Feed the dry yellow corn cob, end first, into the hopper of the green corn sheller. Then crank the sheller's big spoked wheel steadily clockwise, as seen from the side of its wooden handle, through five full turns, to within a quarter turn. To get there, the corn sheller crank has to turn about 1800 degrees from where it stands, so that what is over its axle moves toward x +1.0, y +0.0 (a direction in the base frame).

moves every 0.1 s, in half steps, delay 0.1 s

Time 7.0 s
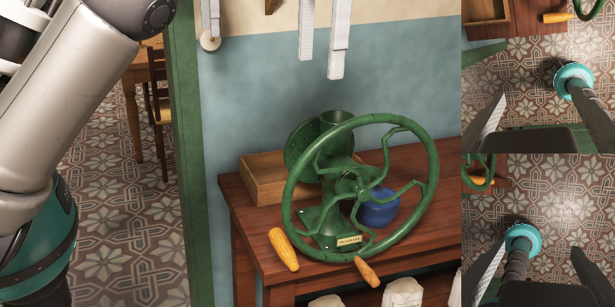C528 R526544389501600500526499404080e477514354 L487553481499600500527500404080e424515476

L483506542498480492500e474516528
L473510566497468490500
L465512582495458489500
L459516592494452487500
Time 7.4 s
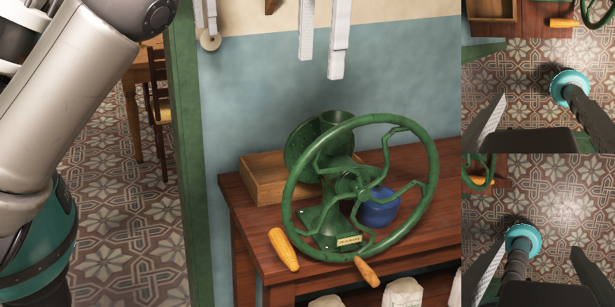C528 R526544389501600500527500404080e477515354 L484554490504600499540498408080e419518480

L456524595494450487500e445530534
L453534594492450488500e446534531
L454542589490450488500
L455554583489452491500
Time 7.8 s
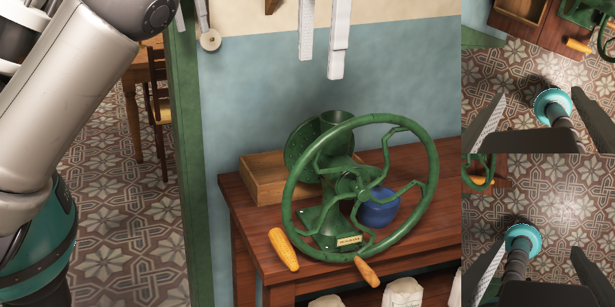C528 R526544389501600500527500404080e477514354 L476558507513599497566489426080e407524488

L455562577487454491500
L457572570486454494500
L463580562484456494500
L471590552482458497500
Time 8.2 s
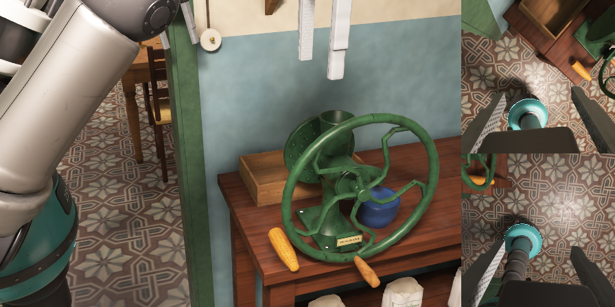C528 R526544389501600500527500404080e477515354 L465572527523597494588477460080e398537495

L477596544481460497500
L484602531481462499500
L495606520481466499500
L507610509482470501500
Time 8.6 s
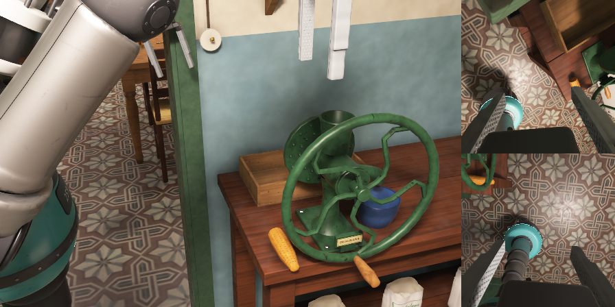C528 R526544389501600500527500404080e477515354 L459593536528595488595471492080e393553500

L515610500480472503500
L525606487480476503500
L535602476483480505500e522574504
L543596469485484504500e532574502
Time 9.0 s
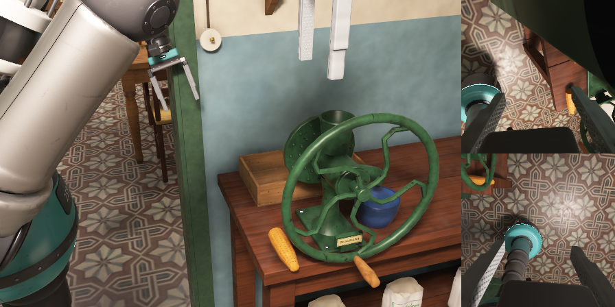C528 R526544389501600500526500404080e477515354 L462617536530593480595473516080e394568503

L552588463487486504500e536574496
L554586454487488506500e537568492
L560578448489490505500
L565568443491492505500
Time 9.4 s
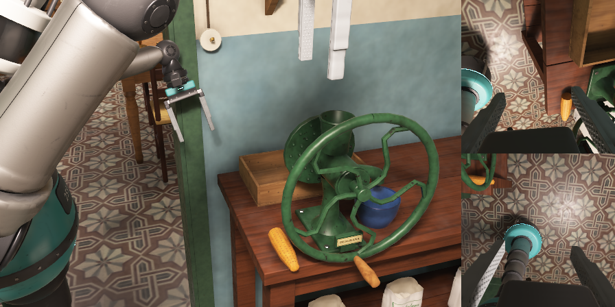C528 R526544389501600500527499404080e477514354 L473636527529592473593479529080e402584502

L568562438491496505500
L571554433493498504500
L572548430495498504500
L573540428497500503500
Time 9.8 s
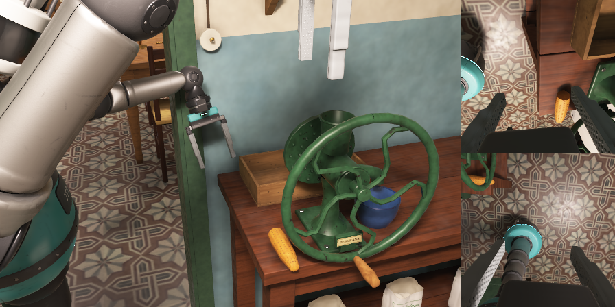C528 R526544389501600500526499404080e477514354 L485649516527591468593484534080e413596498

L573534426
L574526423501502502500
L572520424502504501500
L569516427504504499500
